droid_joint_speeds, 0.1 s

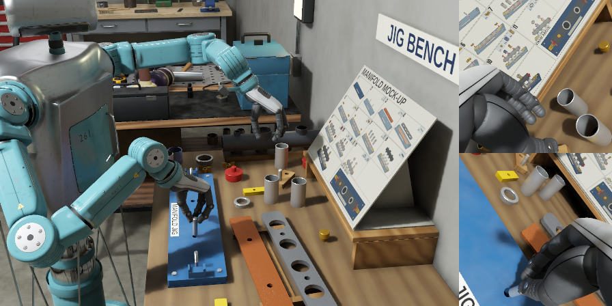R joints 43 35 -38 120 48 -83 13, 464 -128 77, 0 0 -100, 76 65 0, 0, tips 16 39 124, 21 50 124, 4 57 126. L joints 101 35 -88 97 61 -77 65, 589 146 189, 0 0 -100, -100 -1 0, 30, tips 15 -24 125, 21 -69 126, 4 -70 125. Torso joints 307. Base. Camera 809 -1063 713, -24 87 -43, 97 26 -1

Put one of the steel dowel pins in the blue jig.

[0.00, 0.01, 0.01, 0.00, 0.01, 0.00, 0.00, 1.00, 0.000, 0.000, 0.000, 0.000, 0.000, 0.000, 0.000, 0.000, 0.000, -0.10, 0.24, -0.30, -0.26, -0.02, 0.56, -0.26, 0.77, 0.000, -0.071, -0.010, 0.000, 0.056, -0.020, 0.000, 0.033, -0.010, -0.002, 0.000, 0.000, 0.00]
